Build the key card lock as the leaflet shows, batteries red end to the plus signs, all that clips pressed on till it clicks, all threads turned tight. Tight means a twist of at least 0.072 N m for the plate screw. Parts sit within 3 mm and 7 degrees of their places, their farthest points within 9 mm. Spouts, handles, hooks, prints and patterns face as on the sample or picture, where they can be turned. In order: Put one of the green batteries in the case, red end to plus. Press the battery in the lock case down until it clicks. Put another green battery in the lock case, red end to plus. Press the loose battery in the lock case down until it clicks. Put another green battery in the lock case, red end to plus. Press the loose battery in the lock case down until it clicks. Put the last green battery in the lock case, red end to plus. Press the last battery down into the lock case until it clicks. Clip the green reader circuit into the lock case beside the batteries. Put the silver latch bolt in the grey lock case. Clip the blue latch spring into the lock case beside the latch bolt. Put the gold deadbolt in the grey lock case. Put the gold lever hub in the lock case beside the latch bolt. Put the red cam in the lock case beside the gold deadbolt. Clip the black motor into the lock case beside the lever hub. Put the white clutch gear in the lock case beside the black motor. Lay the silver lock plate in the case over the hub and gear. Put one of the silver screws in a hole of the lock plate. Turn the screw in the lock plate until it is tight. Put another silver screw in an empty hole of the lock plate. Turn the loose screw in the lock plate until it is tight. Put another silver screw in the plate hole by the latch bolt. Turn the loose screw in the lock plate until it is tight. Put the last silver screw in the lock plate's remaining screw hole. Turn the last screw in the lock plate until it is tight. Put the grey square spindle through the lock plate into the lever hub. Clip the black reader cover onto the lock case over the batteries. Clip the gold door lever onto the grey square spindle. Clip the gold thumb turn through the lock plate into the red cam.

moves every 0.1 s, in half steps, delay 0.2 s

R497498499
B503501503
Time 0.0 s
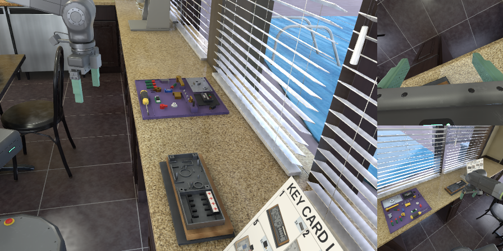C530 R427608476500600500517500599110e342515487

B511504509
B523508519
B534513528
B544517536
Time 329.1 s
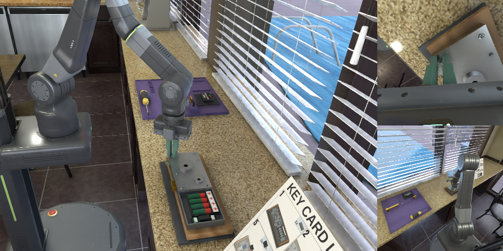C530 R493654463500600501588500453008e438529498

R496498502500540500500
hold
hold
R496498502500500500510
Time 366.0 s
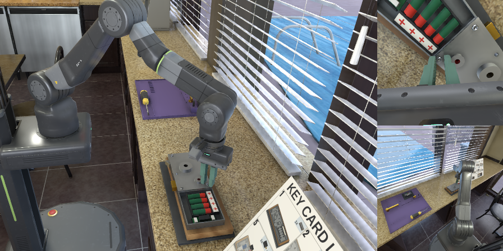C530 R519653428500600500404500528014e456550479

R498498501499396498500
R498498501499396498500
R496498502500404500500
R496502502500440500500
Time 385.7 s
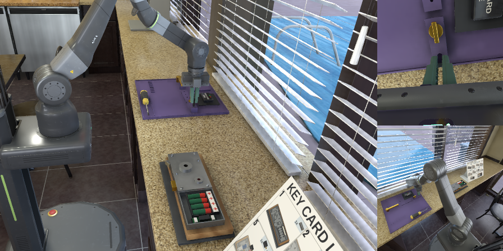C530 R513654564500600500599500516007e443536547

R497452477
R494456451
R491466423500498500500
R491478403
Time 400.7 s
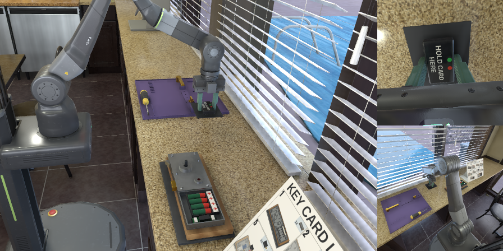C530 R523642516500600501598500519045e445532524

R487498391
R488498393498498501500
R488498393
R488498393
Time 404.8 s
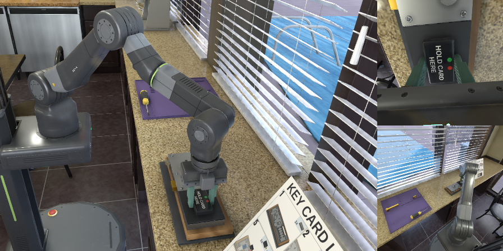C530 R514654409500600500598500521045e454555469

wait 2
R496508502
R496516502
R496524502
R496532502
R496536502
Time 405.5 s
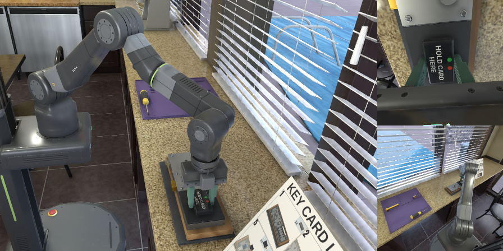C530 R514654409500600500598500521045e455555468

R496542502
R496544502
hold
hold
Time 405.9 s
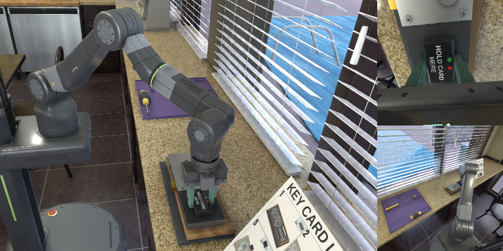C530 R514655409500600500598500521045e455556468

R496532502
R496520502
R496510502
R496502502
R496498502
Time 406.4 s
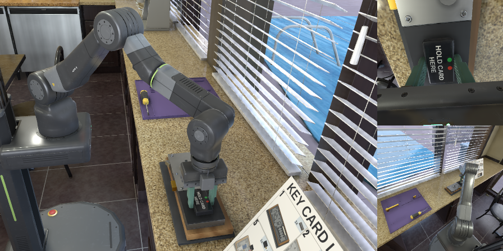C530 R514655409500600500598500521045e455555469

R496494502
hold
hold
R496496502501500502510
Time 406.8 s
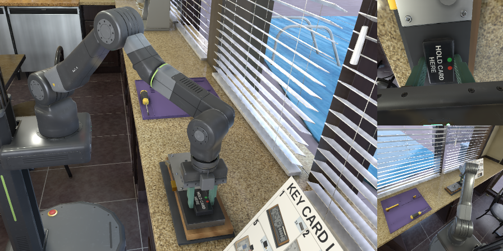C530 R514655409500600500598500521045e454555469

R496498502501500502504
hold
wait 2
R498500501500500500500
hold
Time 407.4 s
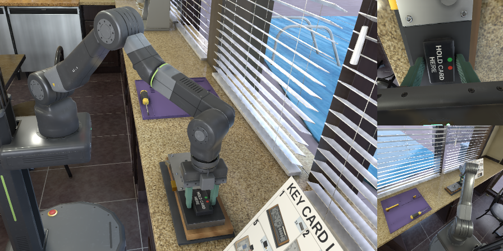C530 R514654409500600500598500521049e455555469

hold
R498476501
R498460501
R496466502
hold
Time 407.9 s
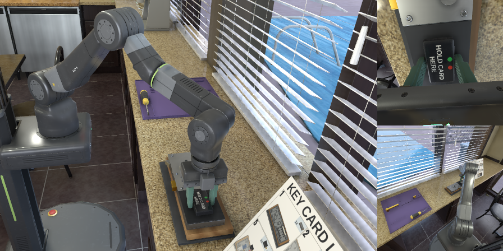C530 R514653409500600500598500521049e454555469

hold
hold
R498484517500500500487
R496470536
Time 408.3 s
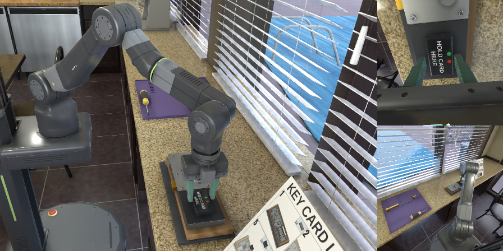C530 R514649409500600500598500521049e453553469

R493470563
R490480587
R490488605
R490494612
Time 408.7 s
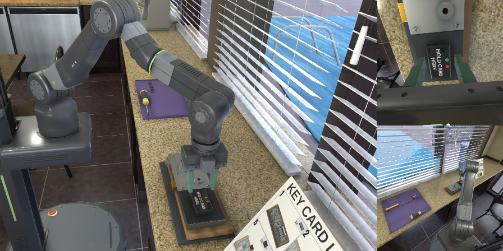C530 R513645419500600500598500521041e450545477

R490498614
R490498614
R489498615
R489498615
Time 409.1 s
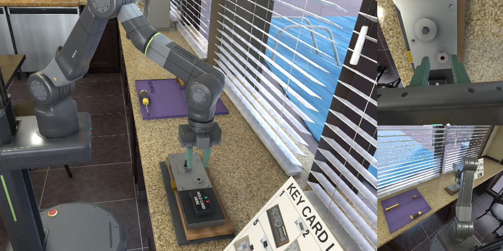C530 R511644443500600500598500521036e446536491

R489498615
R490498614
R490500617
R490498617
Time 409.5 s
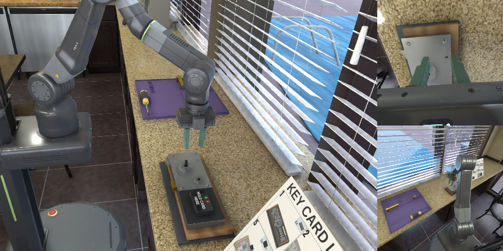C530 R509644467500600500598500521036e441530503

R489498615
R488498613
R489498615
R490498614
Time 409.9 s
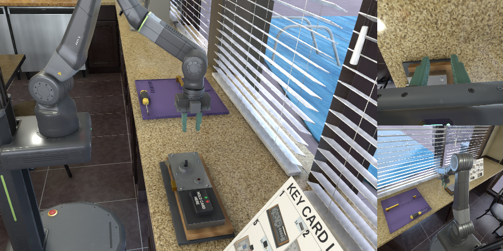C530 R507644492500600499598500521036e437527515

R490498614
R490498612
R490498614
R490500614
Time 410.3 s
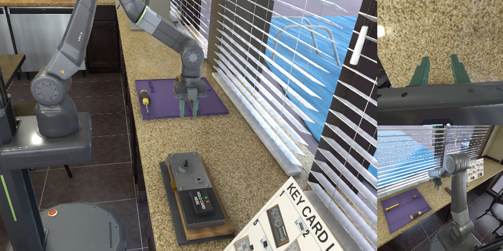C530 R505644517500600499598500521036e434525525

R490500614
R490498612
R490498612
R488498613
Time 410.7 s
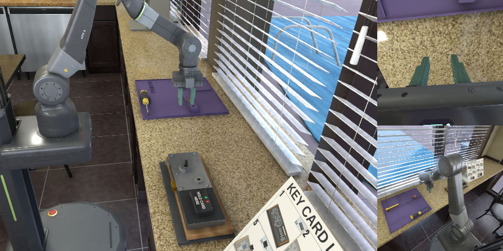C530 R503644539500600499598500521036e433526533

R490498614
R490500612
R490500612
R490498612
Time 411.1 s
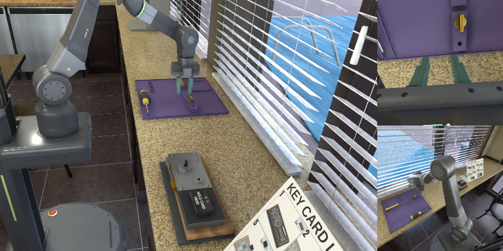C530 R501644567500600499598500521036e431528547

R490498612
R491498611
R491498611
R490500612
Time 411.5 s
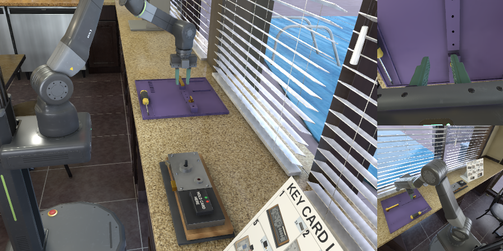C530 R499644591500600499598500521036e431533558

R490500612
R491498611
R492500608
R491506602
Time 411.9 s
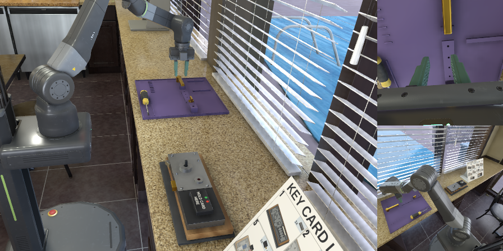C530 R497644616500600499598500521036e431540571

R492516591
R492526574
R495534550
R496538527
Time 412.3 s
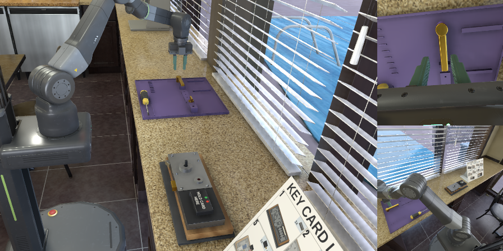C530 R495646638500600499598500521036e432550583

R498532510
R499522503502498499500
R497508499
hold
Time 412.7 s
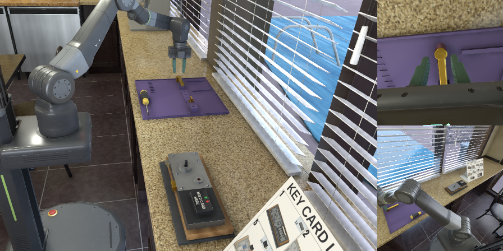C530 R495654644500600500598500521036e434555587

R498498496
hold
hold
R499498498
hold
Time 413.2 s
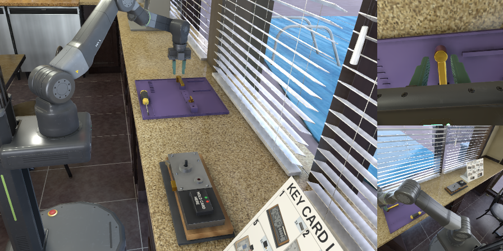C530 R495655644500600500598500522036e433555587

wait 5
R499498494
hold
hold
hold
R500508500
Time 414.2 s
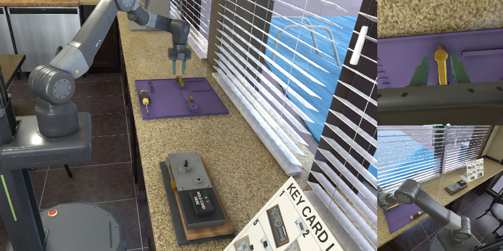C530 R495655643500600500598500522036e434555587

R500518500
R500526500
R499526498
R498520496
R499512498
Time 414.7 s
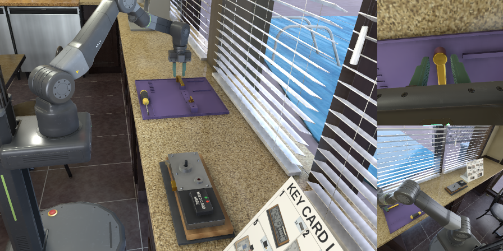C530 R495659644500600500598500522036e434557588

hold
hold
hold
R498498496500498500464
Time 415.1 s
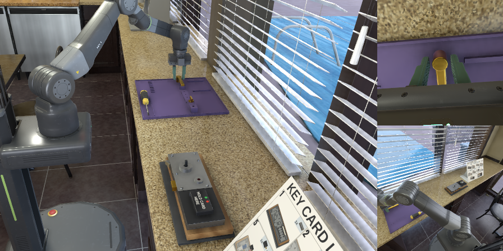C530 R495662644500600500598500522036e435558589

hold
R499498498500500500500
hold
hold
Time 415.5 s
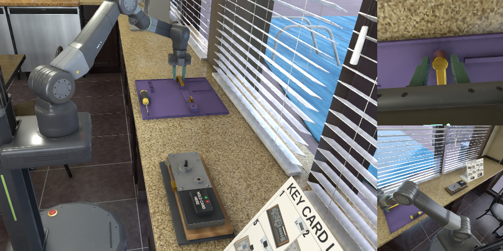C530 R495662643500600500597500522032e435558589

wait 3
R496482497
R498466496
R500450496500496500500
R499440489500490500500
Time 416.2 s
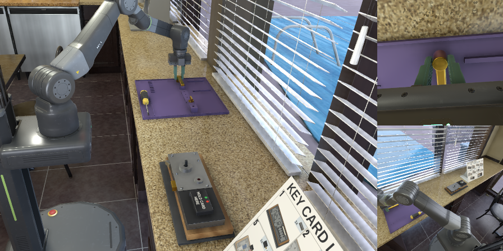C530 R495661643500600500597500522025e435558588

R499428473500484500500
R500422450500480500500
R502436424500478500500
R501456404500478500500
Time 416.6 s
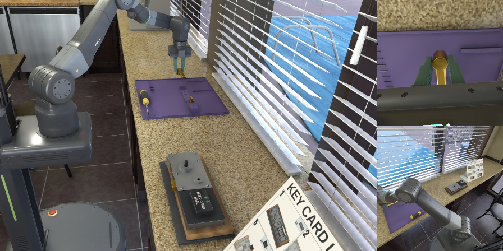C530 R495647640500600500595500531025e432549581

R503478394500476500500
R502490390497476499500
R502496388497476499500
R502496388500478500500
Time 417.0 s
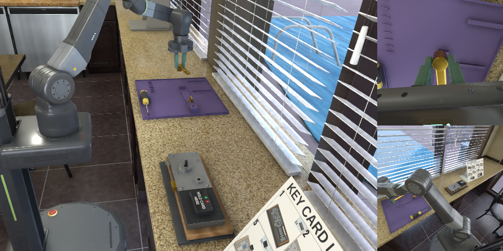C530 R496639622500600501589500545025e430539571

R503498387500478500500
R504498389498476501500
R502498390498476501500
R502496390499478498500
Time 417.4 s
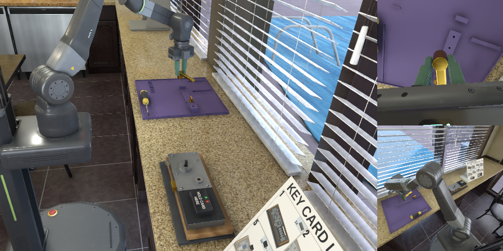C530 R497639595500600501579500562025e429530556

R502496390499476498500
R502498388498476501500
R502498390498476501500
R502498390499478498500
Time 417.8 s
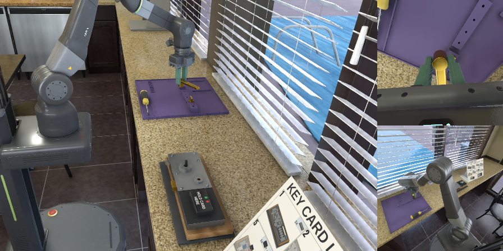C530 R498639575500600501568500573025e428527547

R502496390499478498500
R502498390500476500500
R502498390498476501500
R502498390497476499500
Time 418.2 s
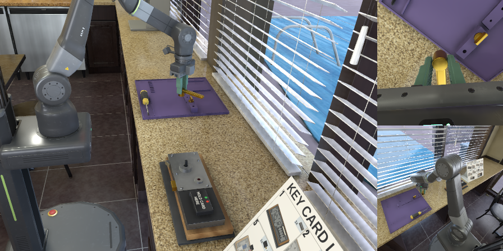C530 R499639551500600501554499584025e427524537

R502496390497476499500
R502496390500476500500
R503498392500478500500
R503498392499478498500
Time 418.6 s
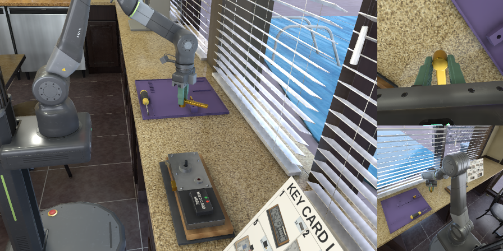C530 R500639527500600500538500592025e428523527

R502498390497476499500
R502498390497476499500
R502498393500476500500
R502498393500476500500
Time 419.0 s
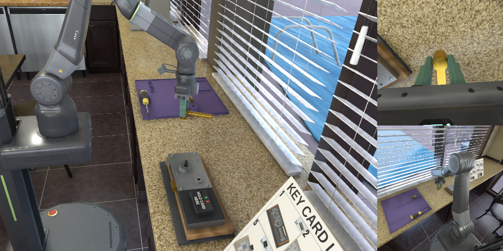C530 R501639503500600500521500598025e430523518

R503498392499476498500
R503496392497476499500
R501498395497478499500
R501498400499478498500
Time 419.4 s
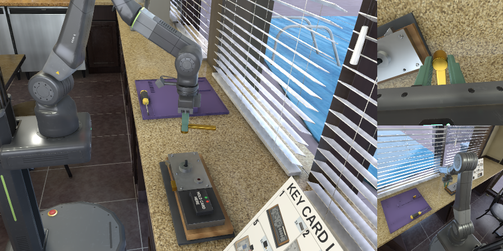C530 R503639477500600501501499600025e435526505

R500498411500480500500
R500496423500484500500
R501498438497488499500
R500498453497490499500
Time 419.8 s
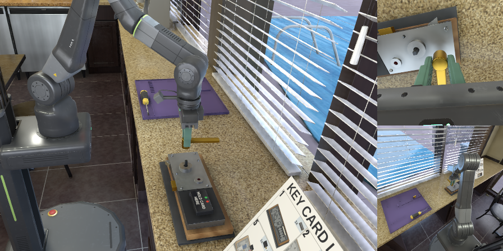C530 R503640456499600501486499599025e439530496

R499502473
R498506488500496500500
R499504498
hold
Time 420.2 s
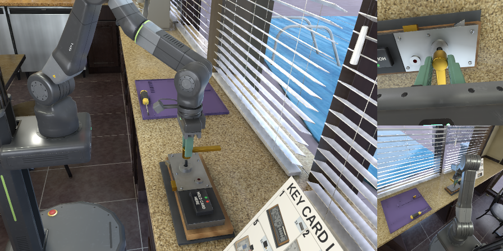C530 R504640447500600500480500598025e440532492

hold
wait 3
R497498504
R496498505
hold
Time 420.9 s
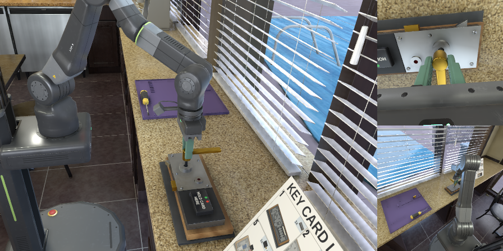C530 R504641447499600500479500598025e441532492

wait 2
R499500503
R499504503
R498508501
R496508502
